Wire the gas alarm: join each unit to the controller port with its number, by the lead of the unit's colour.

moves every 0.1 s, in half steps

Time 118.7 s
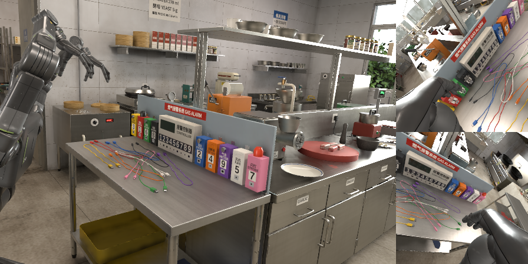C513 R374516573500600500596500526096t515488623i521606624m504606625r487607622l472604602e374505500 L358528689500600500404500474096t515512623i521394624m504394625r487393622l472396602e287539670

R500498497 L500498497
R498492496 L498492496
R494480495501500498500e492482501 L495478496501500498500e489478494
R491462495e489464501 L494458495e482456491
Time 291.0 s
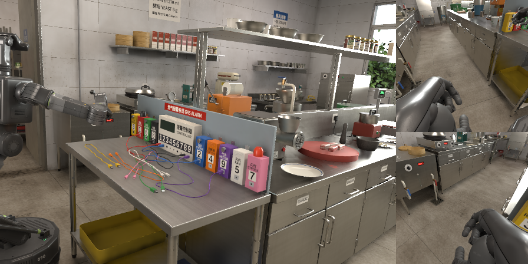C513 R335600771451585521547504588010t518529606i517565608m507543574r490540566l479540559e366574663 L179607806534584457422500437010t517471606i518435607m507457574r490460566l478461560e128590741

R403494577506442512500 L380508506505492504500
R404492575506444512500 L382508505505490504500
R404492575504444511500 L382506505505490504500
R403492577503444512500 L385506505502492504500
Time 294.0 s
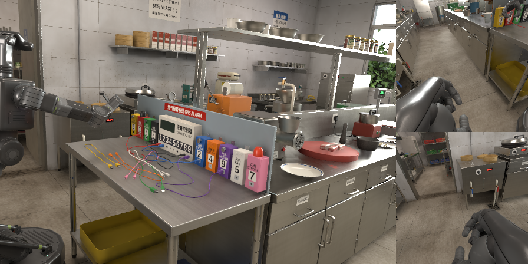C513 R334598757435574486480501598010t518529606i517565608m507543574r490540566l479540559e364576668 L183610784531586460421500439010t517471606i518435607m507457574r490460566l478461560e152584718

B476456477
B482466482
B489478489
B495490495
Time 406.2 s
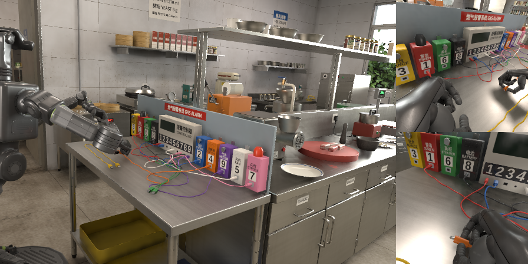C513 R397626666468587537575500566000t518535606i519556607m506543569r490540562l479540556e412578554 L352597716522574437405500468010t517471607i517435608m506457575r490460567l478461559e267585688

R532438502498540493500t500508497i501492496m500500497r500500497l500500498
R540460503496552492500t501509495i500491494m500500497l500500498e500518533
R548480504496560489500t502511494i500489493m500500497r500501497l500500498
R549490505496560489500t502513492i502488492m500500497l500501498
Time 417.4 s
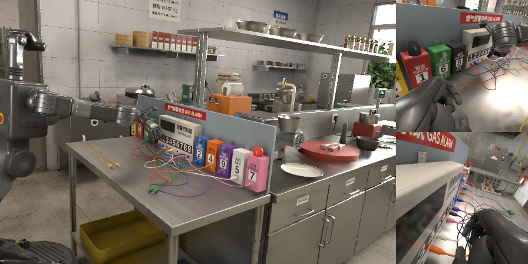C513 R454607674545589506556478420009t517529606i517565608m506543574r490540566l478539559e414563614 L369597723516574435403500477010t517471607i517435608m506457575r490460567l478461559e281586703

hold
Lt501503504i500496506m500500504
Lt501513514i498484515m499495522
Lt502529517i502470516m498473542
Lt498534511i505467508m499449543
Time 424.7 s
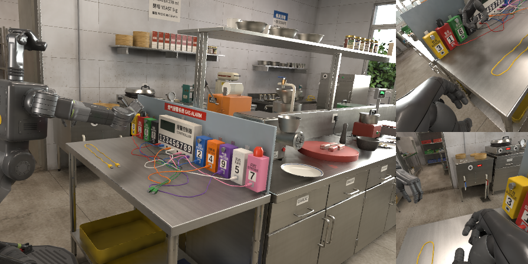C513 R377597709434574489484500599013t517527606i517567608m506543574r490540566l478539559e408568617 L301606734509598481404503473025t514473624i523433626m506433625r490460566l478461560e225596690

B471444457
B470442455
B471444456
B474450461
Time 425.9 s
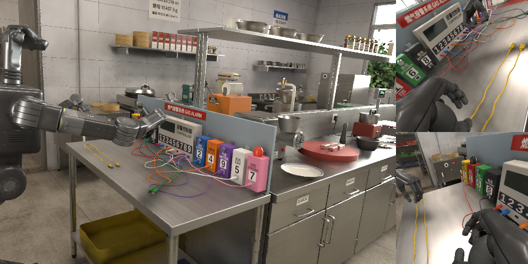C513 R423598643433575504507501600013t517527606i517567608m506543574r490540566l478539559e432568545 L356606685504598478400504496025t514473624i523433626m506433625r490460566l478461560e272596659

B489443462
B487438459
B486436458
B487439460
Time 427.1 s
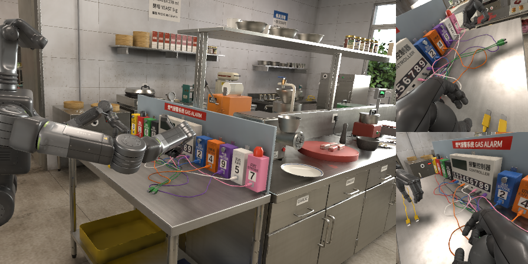C513 R464597574436575519529501596013t517527606i517567608m506543574r490540566l478539559e451568472 L407607630500598478402504519025t514473624i523433626m506433625r490460566l478461560e322596620

B503451468
B504441462
B504436458
B503436458
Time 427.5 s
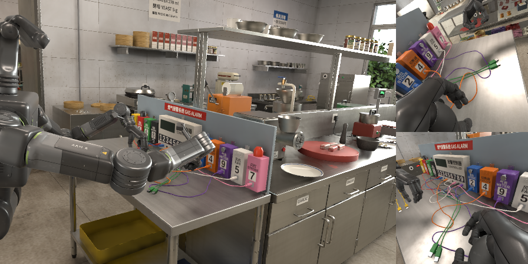C513 R486598533439574527541500591013t517527606i517567608m506543574r490540566l478539559e459568440 L436606595497598479405504530025t514473624i523433626m506433625r490460566l478461560e346597602

B503437458
B503443462
B503451467
B503462474
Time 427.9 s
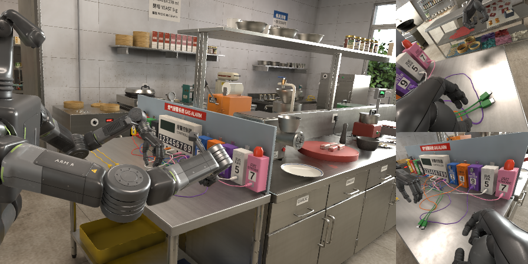C513 R498597501442574533549500587013t517527606i517567608m506543574r490540566l478539559e464568407 L455606568495598480408504539025t514473624i523433626m506433625r490460566l478461560e369597580

B502475483
hold
hold
hold
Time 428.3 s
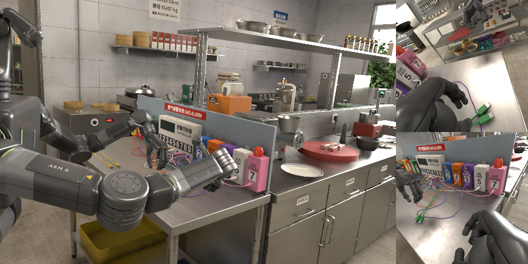C513 R502597492443574534552500586013t517527606i517567608m506543574r490540566l478539559e464568398 L460606560495598480409504542025t514473624i523433626m506433625r490460566l478461560e375596573

hold
hold
hold
hold
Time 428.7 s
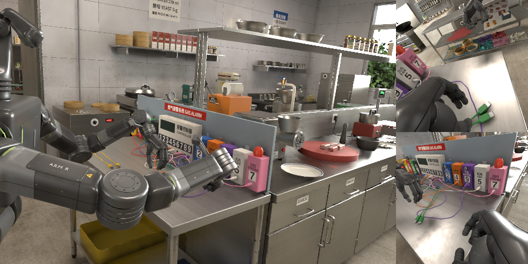C513 R502597492443574534552500586013t517527606i517567608m506543574r490540566l478539559e464568398 L460606560495598480409504542025t514473624i523433626m506433625r490460566l478461560e375597574

hold
hold
hold
hold
hold
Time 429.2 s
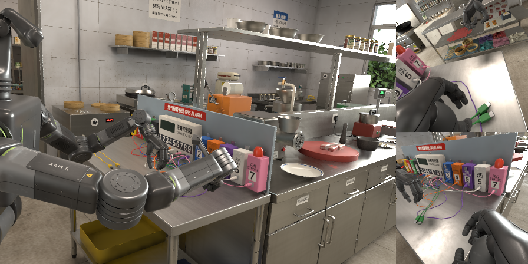C513 R502597492443574534552500586013t517527606i517567608m506543574r490540566l478539559e464568398 L460606560495598480409504542025t514473624i523433626m506433625r490460566l478461560e375597574

L496518489t501499500i500502500m500501500
L493540482
L489566471m500501500
L488576470
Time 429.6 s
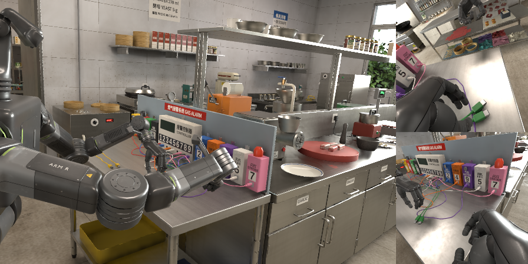C513 R502597492443574534552500586013t517527606i517567608m506543574r490540566l478539559e464568398 L459612558495598480409504542022t515472624i523435626m506434625r490460566l478461560e372600572

L488574473
L491560483
L493542492
L492530497
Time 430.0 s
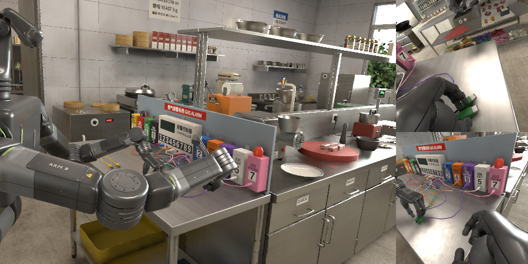C513 R502597492443574534552500586013t517527606i517567608m506543574r490540566l478539559e464568398 L458625554496598479409505542021t515472624i523435626m506437624r490460566l478461560e367604569

L492524501502502501500
L492526504
L494526505i500499500m500497502
Lm500496503
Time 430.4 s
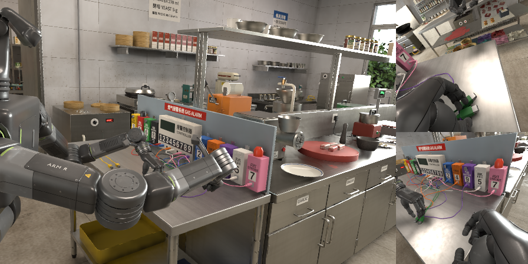C513 R501597491443574535552500586013t517527606i517567608m506543574r490540566l478539559e464568398 L458625555497598479410506543022t515472624i524434625m506437624r490460566l478461560e367605569

Li500501500
Lm500495503
Li499502500m500494503
Lm500494503
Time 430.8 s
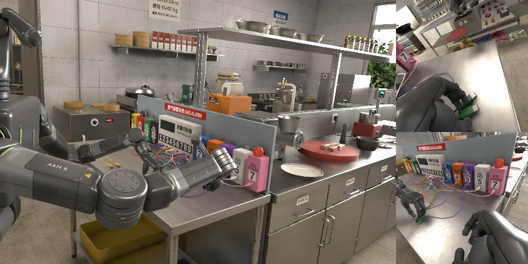C513 R501597492443574534552500586013t517527606i517567608m506543574r490540566l478539559e464568398 L458625555497598479410507542022t515472624i525433625m506436625r490460566l478461560e366605569

L493518500502500507500t500506500i498496500m500487502
L494506498t500512500i498489500m501480501
L496496499i498488500m501478500
L500488497i498490500m501482500
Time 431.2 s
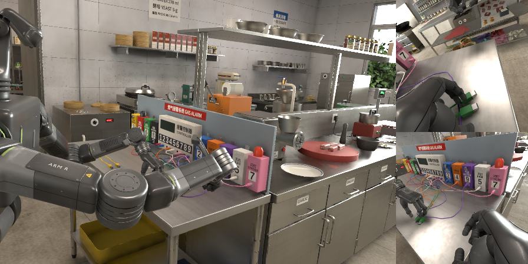C513 R502597492443574534552500586013t517527606i517567608m506543574r490540566l478539559e464568398 L457625556495598479410505542048t515482624i523422625m506418626r490460566l478461560e366605569

L500484497i498494500
Li500500501m500501500
Li501503500m500508500
Li501504500m500509500
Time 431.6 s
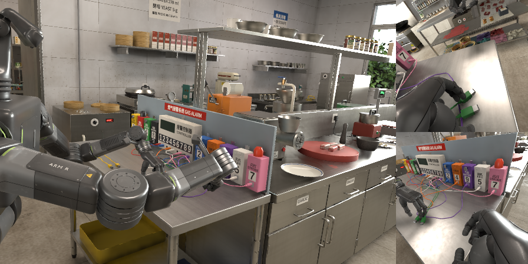C513 R502597492443574534552500586013t517527606i517567608m506543574r490540566l478539559e464568398 L457623555494598480410504543051t515484624i523420626m506416626r490460566l478461560e367604570

Lm500506500
Lm500503500
hold
L499496494
L502494481500506500500
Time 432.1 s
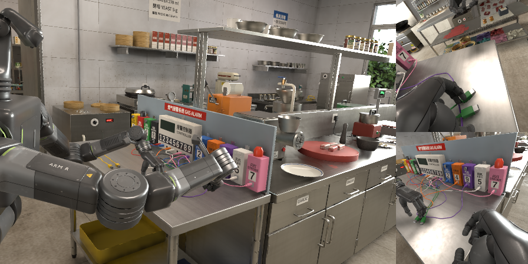C513 R502597492443574534552500586013t517527606i517567608m506543574r490540566l478539559e464568398 L457623555494598480410504543047t515484624i523423625m506422626r490460566l478461560e367604570

L503496470500510500500
L503502470500510500500
L502510481
L505510491
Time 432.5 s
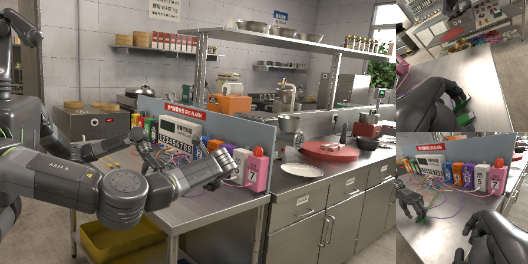C513 R502597492443574534552500586013t517527606i517567608m506543574r490540566l478539559e464568398 L458624551493598480412503547046t515484624i523423625m506422625r490460566l478461560e369604569

L509508492
L513508490
L517506488
L516500489m500495502
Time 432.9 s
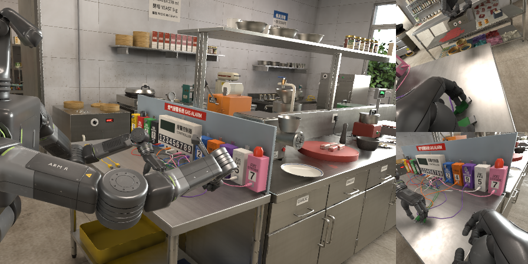C513 R502597492443574534552500586013t517527606i517567608m506543574r490540566l478539559e464568398 L460624550494598480412504547044t515484624i523423625m506427624r490460566l478461560e371605568

L510492493m500493502
L499484504
L490476520m500499500
L484476531m500501500
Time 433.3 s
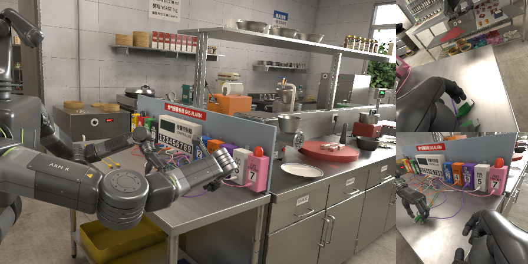C513 R502597492443574534552500586013t517527606i517567608m506543574r490540566l478539559e464568398 L461622550493598480412504547047t515484624i523423625m506421626r490460566l478461560e372604568

L483482532m500502500
L489490521
hold
hold
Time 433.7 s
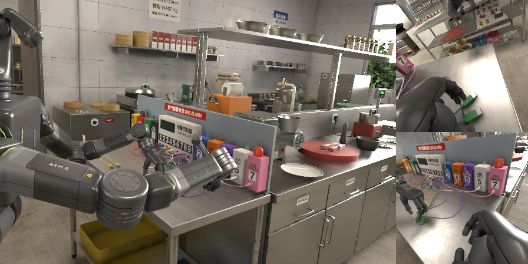C513 R502597492443574534552500586013t517527606i517567608m506543574r490540566l478539559e464568398 L459620555493598480412504547046t515484624i523423625m506423626r490460566l478461560e371602570

hold
Lt500495500i500506500m500506500
L498496499t500489500i500511500m500512500
Lt500496500i500502500m500502500
Lt501481496i499509498m500509497r500500498l501500498
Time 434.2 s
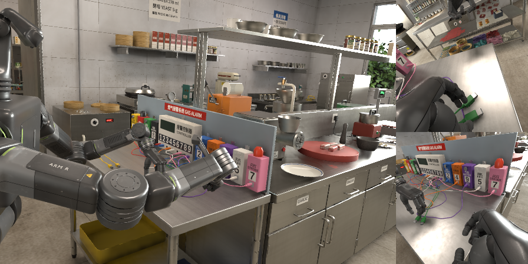C513 R502597492443574534552500586013t517527606i517567608m506543574r490540566l478539559e464568398 L459620555493598480412504547031t515476624i523430626m506431626r490460566l478461560e371602570

Lt500498500i500505500m500504500r500500499l501500500
Lt499499501i501504501
Lt500494499i500503499m500504499l500499500
Lt503472490i498513495m499514494r500499498l500500498
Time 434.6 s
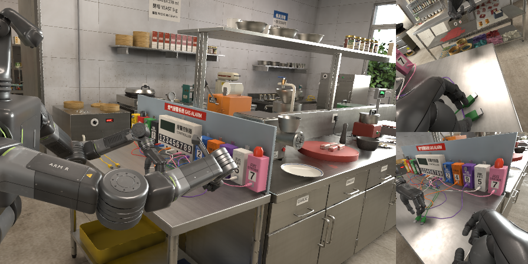C513 R502597492443574534552500586013t517527606i517567608m506543574r490540566l478539559e464568398 L459620555493598480412504547019t515470624i523436625m506436625r490460565l479461559e371602570

Lt500502500i500499500m500499500r500500501l500500501
Lt499512503
Ll500500501
hold
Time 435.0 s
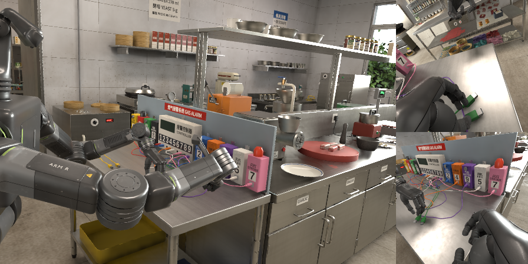C513 R502597492443574534552500586013t517527606i517567608m506543574r490540566l478539559e464568398 L459620555493598480412504547020t515470624i523435625m506435625r490460566l479461560e371602570

hold
L498510496
L496524495
L496532495
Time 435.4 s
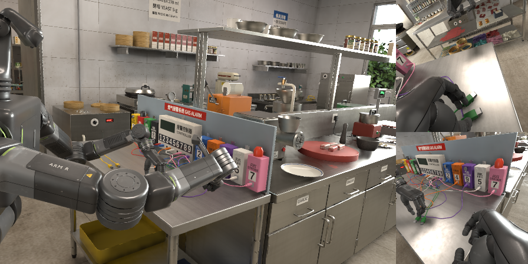C513 R502597492443574534552500586013t517527606i517567608m506543574r490540566l478539559e464568398 L459622555493598480412503547022t515472624i523435625m506435625r490460566l479461559e370603570

L497528498
L498524499
L500520500
hold
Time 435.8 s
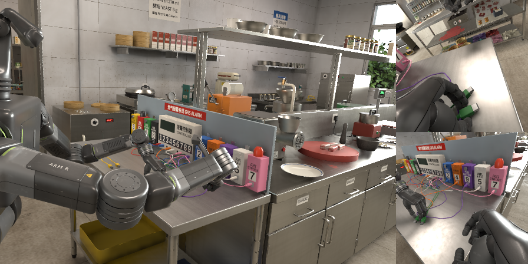C513 R502597492443574534552500586013t517527606i517567608m506543574r490540566l478539559e464568398 L459627555494598480412504547022t515472624i523435625m506436624r490460566l479461559e369604569

L498506499
Lm500499501
Lm500498501
hold
Lt499496500i500504500m500503501
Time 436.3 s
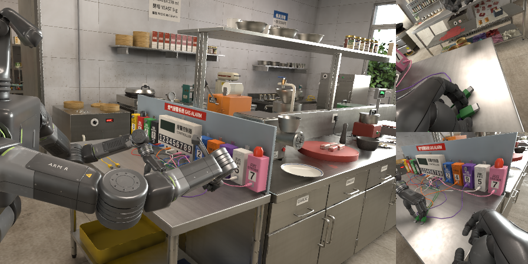C513 R502597492443574534552500586013t517527606i517567608m506543574r490540566l478539559e464568398 L459627555494598480412504547022t516472624i523435625m506436624r490460566l479461559e369604569

L500506497
Lt499496500i500505500m500504501
Lt500496500i500505500m500504500
Lt500496500i500505500m500504500
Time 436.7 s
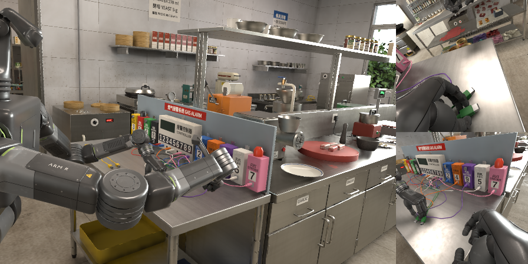C513 R502597492443574534552500586013t517527606i517567608m506543574r490540566l478539559e464568398 L459627555494598480412504547014t515469624i524440626m507440625r490460566l479461559e369604569

Lt500501500i500499500m500504500
Lt500493498i499504498m499503499r500500499
Lt501486495i499508497m499506497r500500497l500500497
Lt502479493i498511497m499508497l501500497
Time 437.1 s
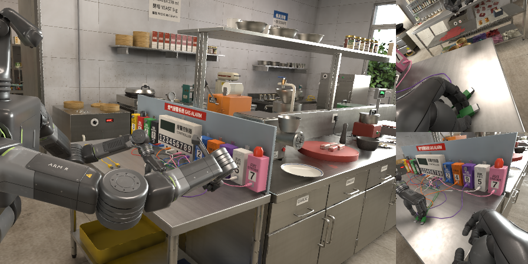C513 R502597492443574534552500586013t517527606i517567608m506543574r490540566l478539559e464568398 L459627555494598480412504547012t515467624i524441625m506441624r490460564l478461558e369604569

Lr500500497
Lr500500497l501499498
Li499510496m499508497r500500497l501499498
hold
